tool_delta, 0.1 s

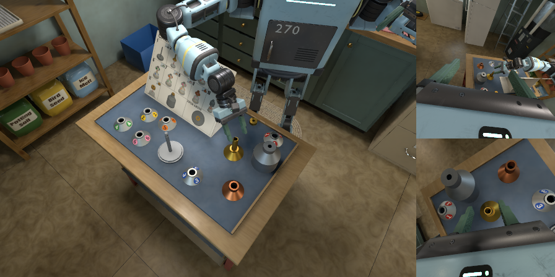R 106 757 529, 30 83 -47, -84 1 -53, 55. L 488 382 559, -77 39 -50, -59 -13 80, 110. Base. Camera 903, 0 83 56, 100 0 0

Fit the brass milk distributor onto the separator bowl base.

R488501516500500500500 L500500500 B500500500
